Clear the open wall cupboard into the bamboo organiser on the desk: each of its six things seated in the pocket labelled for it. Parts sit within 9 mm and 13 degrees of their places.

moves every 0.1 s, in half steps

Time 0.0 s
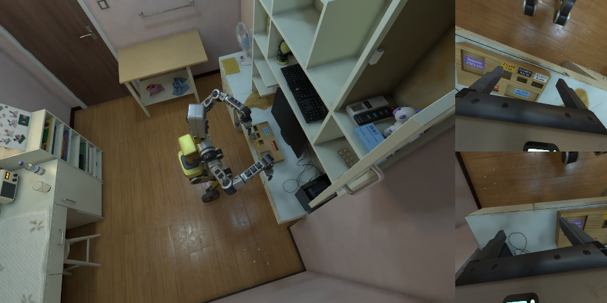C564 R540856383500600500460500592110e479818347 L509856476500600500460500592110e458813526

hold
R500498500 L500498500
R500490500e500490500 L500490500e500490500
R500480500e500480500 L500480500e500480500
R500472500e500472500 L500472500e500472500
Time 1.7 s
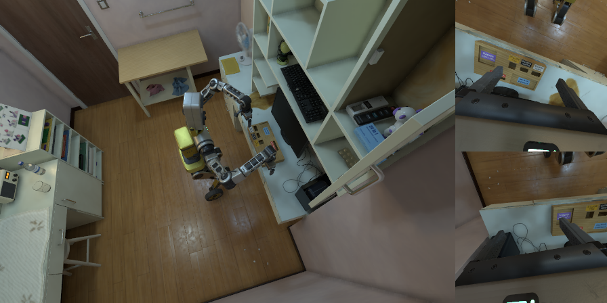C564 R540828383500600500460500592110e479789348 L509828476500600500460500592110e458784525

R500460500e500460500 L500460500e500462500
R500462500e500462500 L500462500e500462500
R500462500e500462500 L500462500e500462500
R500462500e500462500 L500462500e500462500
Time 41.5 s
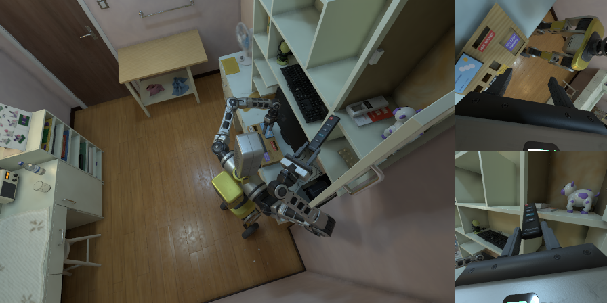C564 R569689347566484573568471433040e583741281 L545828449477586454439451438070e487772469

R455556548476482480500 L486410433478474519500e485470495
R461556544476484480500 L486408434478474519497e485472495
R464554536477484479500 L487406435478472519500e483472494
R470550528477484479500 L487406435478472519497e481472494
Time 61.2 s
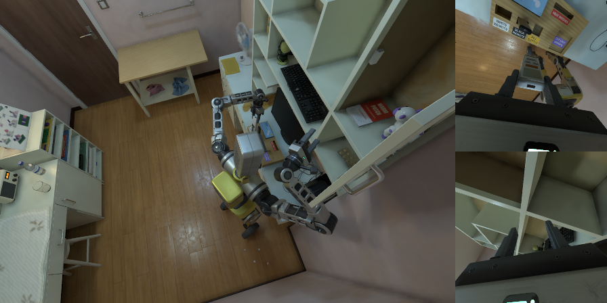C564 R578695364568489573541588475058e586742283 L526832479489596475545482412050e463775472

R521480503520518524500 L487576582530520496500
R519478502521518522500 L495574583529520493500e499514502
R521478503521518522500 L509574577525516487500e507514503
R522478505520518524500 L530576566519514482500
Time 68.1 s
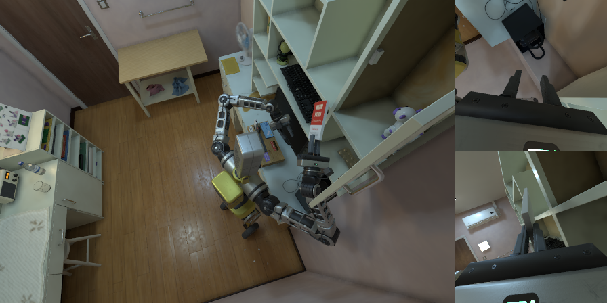C564 R575691360513466593598519493011e595766273 L572779409550561438578437502040e479762467

R504554491484494467500e491540465 L514400445465500500500e524480486
R503554488484494467500 L504394456465506500500
R505554485484494467500 L496392470467510500500
R504554482484494467500 L487390485469516501500
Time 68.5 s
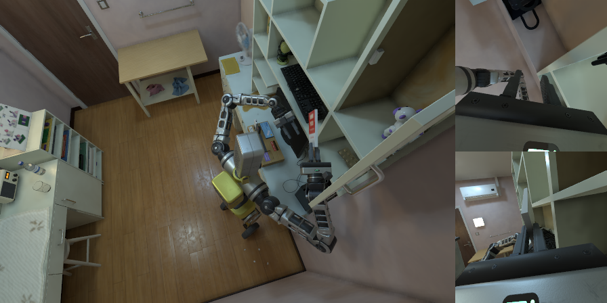C564 R576703357501476597600493497011e592775266 L573756399548543423579440516040e484758465

R504556482484494467500 L476388494470522499500
R504556482484494467500 L473390497470524499500
R506556483485494465500 L475392493471524500500
R504554486485494465500 L482404477475522502500
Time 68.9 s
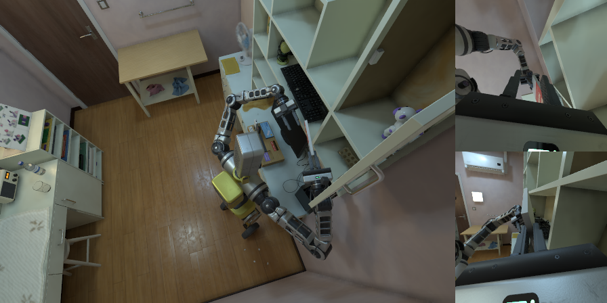C564 R577715353492488599595468504011e588782259 L568731397533524408582444515040e491757462

R502554495484494467500 L489422462479518502500
R497548512485494469500 L495456472487510501500
R493536525487494475500
R494520524493498486500 L499500502
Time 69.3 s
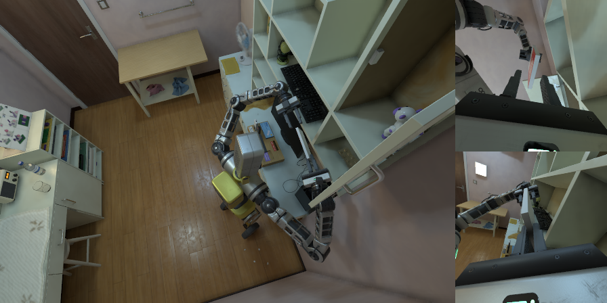C564 R576726354486502599585448513011e587783258 L566720392524514404583446513040e497755458

hold
R501500498500500500500
hold
hold
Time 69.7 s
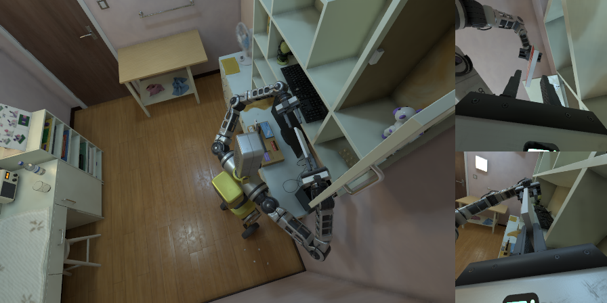C564 R576727355486503599584447513011e587783259 L566720391525514404583446513040e496755459

hold
hold
L509506471502500501490
L518514445502500501489
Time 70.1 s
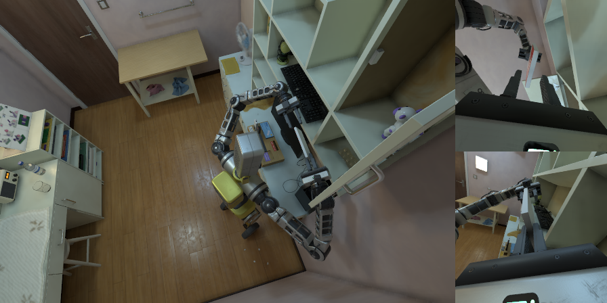C564 R576726356486503599584447514011e588783259 L567721390525515404583446513030e497755458

L518514440502500501500
L513508456
L506504476
hold
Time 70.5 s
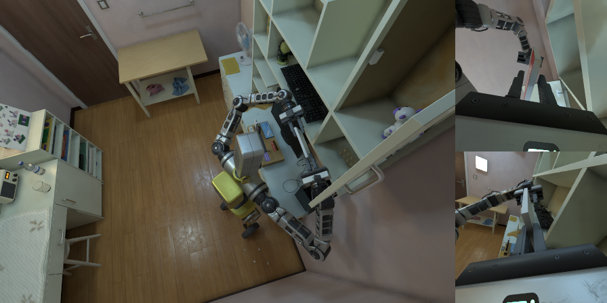C564 R576726355486503599584447513011e588783259 L570723380524516404584447513029e501754455

hold
L499500502500500500480
hold
hold
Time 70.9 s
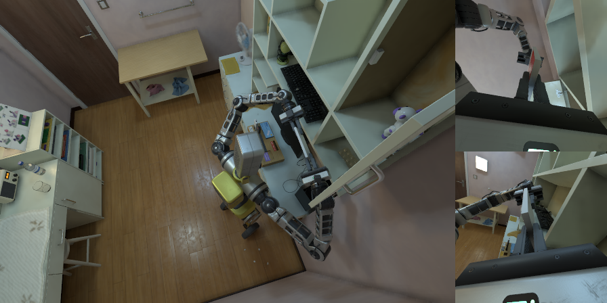C564 R576726356486503599584447513011e588783259 L570723380525516404583446513011e501754456

hold
R500500500500500500521
hold
hold
hold
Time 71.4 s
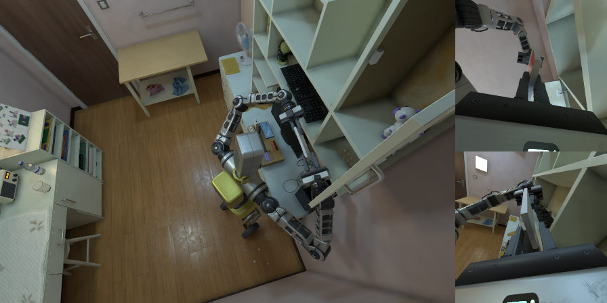C564 R576726356486503599584447513032e588783259 L570723380525516404584447513011e501754456

R501498494 L501500503
R505498459 L495510522504498502500
R512498424501502498500 L487526543510496502500
R512500429500510491500 L481550557518496504500
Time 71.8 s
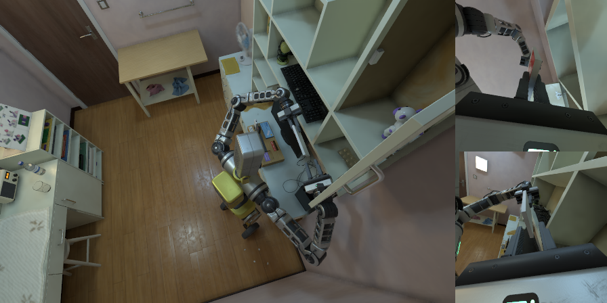C564 R578726345488503599583446512032e582785254 L568727386526521406584447511011e498755458

R512500453498518484500 L479574567526494505500
R512502477498524479500 L479586572530492507500e447508525
R510502492497528477503 L480590570530492507500e448508523
R511502496497528477500 L478592563532492508500
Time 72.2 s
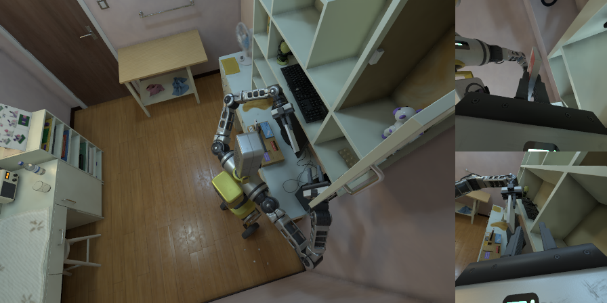C564 R580726340505505600576435500033e578787251 L564744400530540413586449506011e487757463

R512500499497528477508 L479594561532492508500
R513494501497528477500 L481594562532492508500
R512484503497528477508 L482596564532490508500
R515472507495528478500 L485596563532488508500
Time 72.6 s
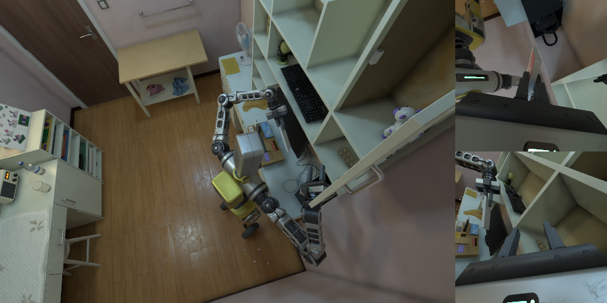C564 R583724340530504595559420485049e582785253 L559768415533564430589454500011e477761467

R516462507495528478507e558452561 L486596560532488508500
R519450511495530478500e548438563 L489596559530486507500
R519440511494530480508 L492598556527484508500
R519428511492530479500 L499600550525480507500
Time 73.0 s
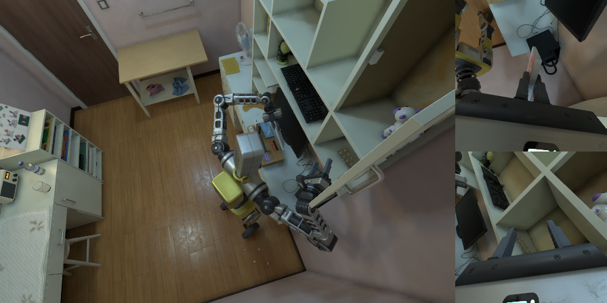C564 R587714342548502588543412479064e593772268 L557787427535578448591459500011e470764469

R523422512491530481507 L509600548525476507500e486508502
R522414514491530481500 L514600546524476511500e504502500
R524406515491532481507 L519598546521480516500e524502500
R526400516490532482500 L521598547520482520500
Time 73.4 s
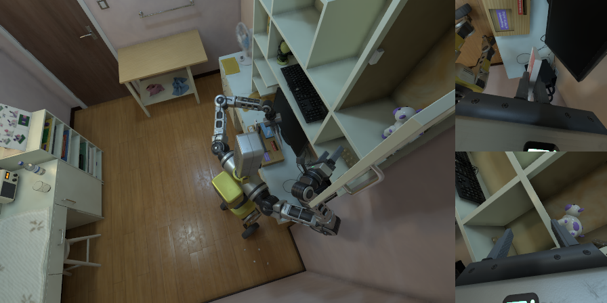C564 R592692345569499572522405478078e593752283 L561813438533590471594468510011e471766470

R526398516490530482504 L523598547521482522500
R527398514490530482500 L523596546519482526500
R530402511490530484500 L523596546518484528500
R536410507487532485500 L523596546519486526500
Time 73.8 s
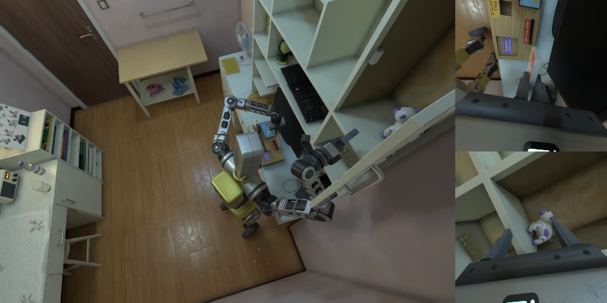C564 R598670348584497554507402484082e583735295 L566835449517598488597485518011e484768468

R540420503485532489500 L522596543517486525500
R547446493485530495500 L519596537514488522500
R555476481484530502500 L515596531512490516500e561532481
R570512470482526510500 L511588520508492512500
